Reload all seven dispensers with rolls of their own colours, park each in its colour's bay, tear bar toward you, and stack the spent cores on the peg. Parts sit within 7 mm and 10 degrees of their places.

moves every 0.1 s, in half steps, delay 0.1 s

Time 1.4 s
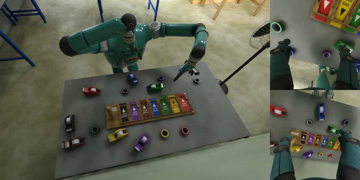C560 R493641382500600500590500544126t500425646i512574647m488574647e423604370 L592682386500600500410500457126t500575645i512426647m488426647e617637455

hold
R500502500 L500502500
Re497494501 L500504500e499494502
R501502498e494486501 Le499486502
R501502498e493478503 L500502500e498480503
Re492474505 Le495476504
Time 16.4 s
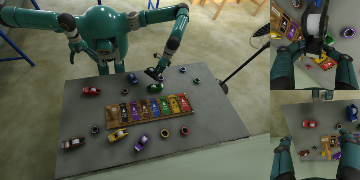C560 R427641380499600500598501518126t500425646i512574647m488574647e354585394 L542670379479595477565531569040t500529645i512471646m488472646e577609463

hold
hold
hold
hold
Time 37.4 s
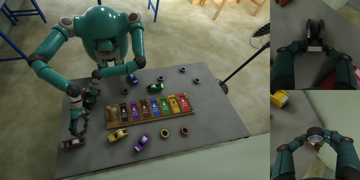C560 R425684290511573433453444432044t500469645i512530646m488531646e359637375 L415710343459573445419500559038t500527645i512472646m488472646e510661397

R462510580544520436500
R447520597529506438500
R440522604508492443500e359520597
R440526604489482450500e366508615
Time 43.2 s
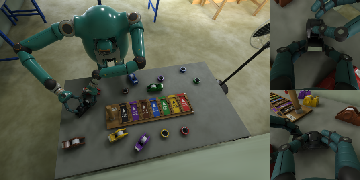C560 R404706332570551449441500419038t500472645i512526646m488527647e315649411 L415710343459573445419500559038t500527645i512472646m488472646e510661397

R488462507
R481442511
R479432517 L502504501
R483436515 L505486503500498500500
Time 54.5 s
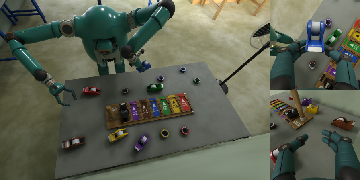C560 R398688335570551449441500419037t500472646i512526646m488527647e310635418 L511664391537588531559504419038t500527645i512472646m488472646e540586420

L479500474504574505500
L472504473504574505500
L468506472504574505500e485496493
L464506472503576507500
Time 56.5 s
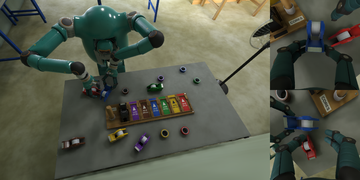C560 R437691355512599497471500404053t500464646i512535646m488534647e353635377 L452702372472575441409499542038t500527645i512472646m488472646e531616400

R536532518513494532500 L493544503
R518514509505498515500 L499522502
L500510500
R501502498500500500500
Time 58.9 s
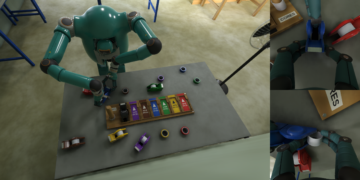C560 R438711347491599504473502404035t500472644i512522645m488526646e375644372 L450710373469573439411500546038t500527645i512472646m488472646e529626398

R493434486t500509498i500495499m500488497e495458497
R495438490t500505499i500499500m500491498
R496454495t500502500i500503501m500494499 Lt500477492
R496472495t500501500
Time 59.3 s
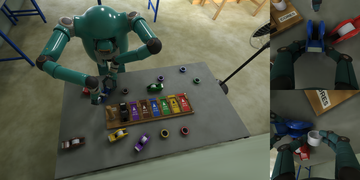C560 R437699345491599504473502404034t500472645i512519645m488526646e374636371 L450710373469573439411500546038t500527645i512472646m488472646e530626398

Rt500501500i500504501m500495499
R500500500t500501500m500494499
hold
R501496498
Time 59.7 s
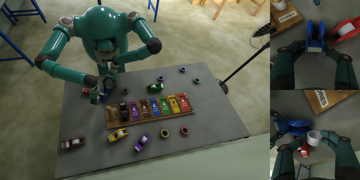C560 R437698345491599505473502404037t500470645i512523646m488525646e374636371 L450710373469573439411500546038t500528645i512472646m488472646e530626398

R501478498497500491500
R501454498491498477500
R500424496486496462500
R502398494482496450500
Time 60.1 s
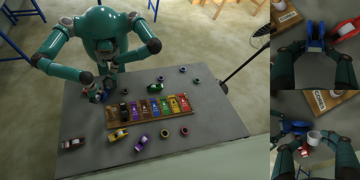C560 R437690344502600500474500403037t500470645i512523646m488525646e369634372 L450710373469573439411500546038t500528645i512472646m488472646e530626398

R502382494479496444500t500503499e403474535
R503378492477496440500t500504499i500499500e407480540
R509382487475496439500t500505499e419496540
R518394476475494436500t500506499i500498500m500494499e437514535
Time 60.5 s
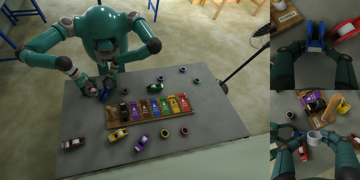C560 R439665342544589485476495403037t500470645i512523646m488525646e349629379 L450710373469573439411500546038t500527645i512472646m488472646e530626398

R539424451471494434500m500493499e463538521
R561460428471496434500
R573496416473498435500t500504500m500493499
R572518418474498440500t500503500i500501500m500494499
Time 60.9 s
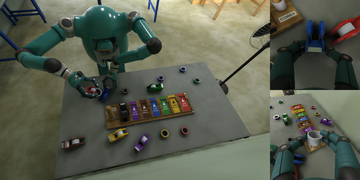C560 R452650328583547471475485404035t500471645i512521646m488526647e343642382 L450710373469573439411500546038t500528645i512472646m488472646e530626398

R552534438481500456500t500502500m500495499
R532538461486502470500t500501500i500502501m500496499
R516526482492502483500
Ri500502501
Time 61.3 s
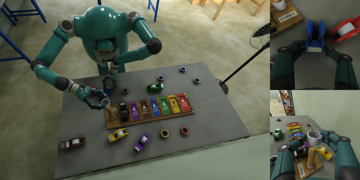C560 R460655319592523467471482406037t500470646i512522646m488525647e349657382 L450710373469573439411500546038t500528645i512472646m488472646e530626398

Rm500497499
Rt500501499i500501500
hold
hold
R500502500t500503499m500496499
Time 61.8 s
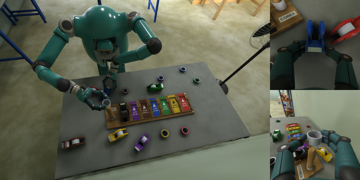C560 R461655318592522467471481406038t500470645i512524647m488525647e350659382 L450710373469573439411500546038t500528645i512472646m488472646e530626398

R500504500t500504499i500498499m500495499
hold
hold
hold
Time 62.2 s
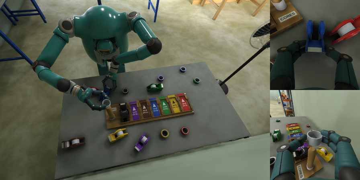C560 R461656318592522467471481406037t500470645i512523646m488525647e350660382 L450710373469573439411500546038t500528645i512472646m488472646e530626398

R500518500
R501538498
R499550497
R499552497
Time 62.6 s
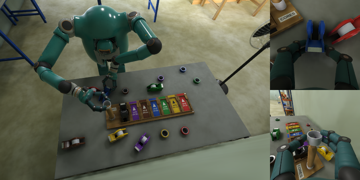C560 R461663318592522467471481406037t500470645i512522646m488525647e350664384 L450710373469573439411500546038t500528645i512472646m488472646e530626398

R498550499503500499500
R500544500e502520508
R501542498500500500500
R501544498499500502500
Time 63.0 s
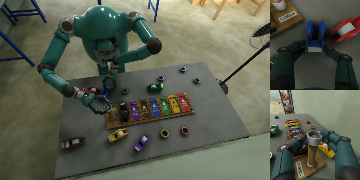C560 R461673318592522467471482406037t500470645i512522646m488525647e351669386 L450710373469573439411500546038t500528645i512472646m488472646e530626398

R500552500503500507500
R501562498505500515500
R503580499507500522500
R504588500510500525500
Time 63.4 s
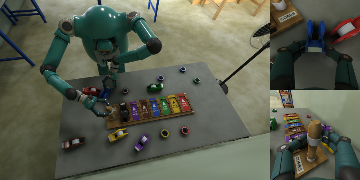C560 R461687318589532468473483405037t500470645i512523646m488525647e353672386 L450710373469573439411500546038t500528645i512472646m488472646e530626398

R503590499510500528500t500504500i500498500m500494499
R504584498508500524500t500503500m500496499
R503568499506500516500t500501500i500499500m500499500e517500492
R501546498503500509500t500499500i500501500m500501500
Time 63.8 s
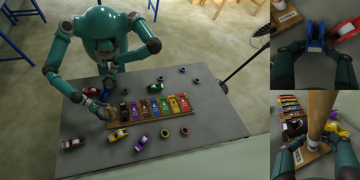C560 R461705318583548471476484404037t500470645i512523646m488525647e357672384 L450710373469573439411500546038t500528645i512472646m488472646e530626398

R499522497t500498500i500503500m500503500
Rt500497500i500505500m500504500
R500502500t500496500i500505500m500505500
Rt500494500i500510500m500508500
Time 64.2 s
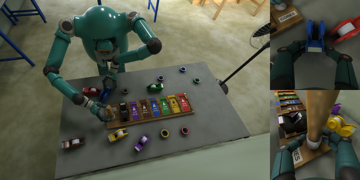C560 R461708318582550471476484404044t500467645i512527646m488529647e358672384 L450710373469573439411500546038t500528645i512472646m488472646e530626398

Rt500497500i500508500
hold
R500498500
hold
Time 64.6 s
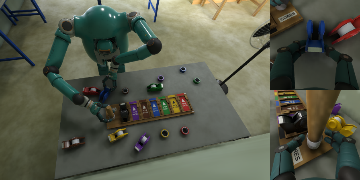C560 R461708318582550471476484404054t500464645i512534646m488534647e358672384 L450710373469573439411500546038t500528645i512472646m488472646e530626398

R498498499
hold
hold
hold
R481494507 L503480499
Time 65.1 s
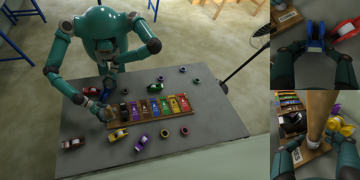C560 R461708318582550471476484404054t500464645i512534646m488535647e358672384 L450710373469573439411500546038t500528645i512472646m488472646e530626398

R461488513 L503456499500502500500
R449478512495498504500 L507426500500504500500e517426521
R450472508490492512500t500496500i500505501m500504500 L515408503503508499500e528404535
R469462489478480526500t500493500i500508501m500507500 L525390502503512499500e541388555
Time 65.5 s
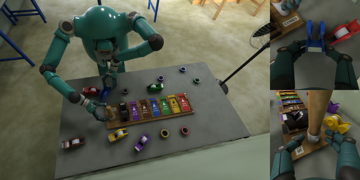C560 R454705320581551471477483404054t500464645i512534646m488535647e351670386 L451701373468573440412500547038t500528645i512472646m488472646e532618400

R489462469469468540500i500507500 L534386503503514499500e552388574
R499454457464460548500 L550384504500516500500e560392599
R498452456462456552500 L566396509500518500500
R493458462457452551500 L584422514501518498500
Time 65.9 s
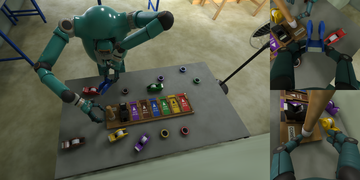C560 R449695313569568476511457410067t500457645i512542647m488541647e357655378 L460674374461574445418500558038t500528645i512472646m488472646e547589423

R485466471457452548500 L597448515501516498500
R480476482461458542500 L596472514502514501500e558482609
R478482490464464536500 L587488513499512502500e550500592
R474486495465464535500 L585496512498510499500e561536582
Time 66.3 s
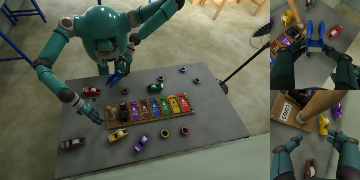C560 R445689308552581474555444437068t500457645i512542646m488541647e361645375 L480664378455574450425499567038t500528645i512472646m488472646e561585447

R472488503463460535500 L589506513500512500500e574574581
R470498514461458539500 L597518515500514500500e573596583
R473498523459454540500 L598528518498514499500e556590582
R484500540459446540500 L596550517498516499500
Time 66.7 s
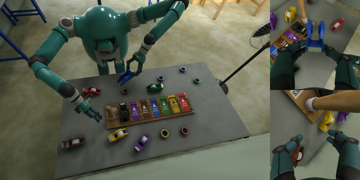C560 R439687308540585465581449469068t500457645i512542646m488541647e358641375 L497665381451574454431499572038t500528645i512472646m488472646e573598461

R500516559464438541500 L581566515500516500500
R521516574468434539500e488482504 L554554509498510499500
R537520586474434536500 L528538504498506499500
R546524594478434531500 L511518502
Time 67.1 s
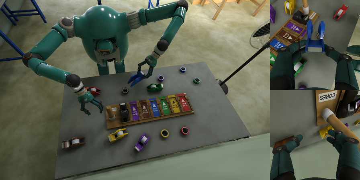C560 R439689320533584457594475522068t500457645i512542646m488541647e353637377 L514676384446573458438500578038t500528645i512472646m488472646e578609471

R545524584482442524500
R535518563486456517500
R522510540493472510500 L500500500
R508506517
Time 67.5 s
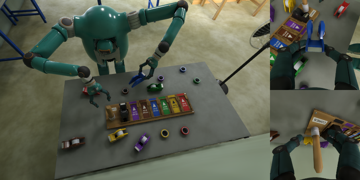C560 R448693338534584459578498562068t500457645i512542646m488541647e355637376 L516679384446573458439500579038t500528645i512472646m488472646e578609471

hold
R500500500
R500500500500500500500
B500501501
B500503504
